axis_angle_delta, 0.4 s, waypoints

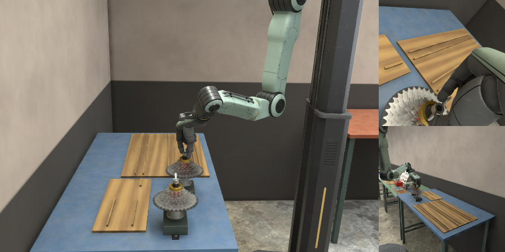R 432 191 179, 2 0 -100, 56 -83 1, 13, tips 17 34 149, 20 79 151, 8 52 89, -13 48 80. Base. Camera 297 1452 678, 9 -95 -30, -99 -10 2

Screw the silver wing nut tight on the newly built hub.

position: 0.0 0.0 0.0; rotation: 0.24 -0.41 -0.88 14.2; gripper: 1.2; thumb: 0.4 0.1 0.0; index: 0.0 0.0 0.0; middle: 0.0 0.0 0.0; ring: 0.0 0.0 0.0
base: 0.0 0.0 0.0
